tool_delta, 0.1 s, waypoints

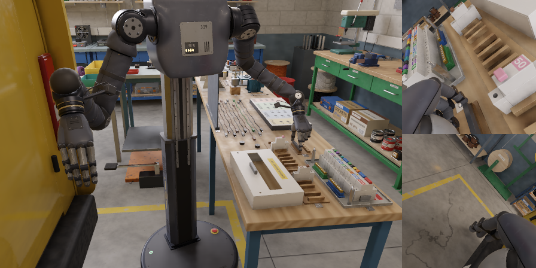R -281 382 639, 0 100 0, 42 0 -91, 96, tips 15 -12 123, 21 106 124, 4 106 125, -13 107 122, -28 104 102. L 460 630 1281, 0 100 -1, -10 1 100, 59, tips 15 3 125, 15 -97 126, 6 -44 74, -10 -40 66, -21 -39 60. Base. Camera 664, 0 41 91, 100 0 0

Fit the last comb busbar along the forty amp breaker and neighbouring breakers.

R500500499t500500500 L500500500499499500483t501482501i501517502m500500496r500500496l501500496 B500500500
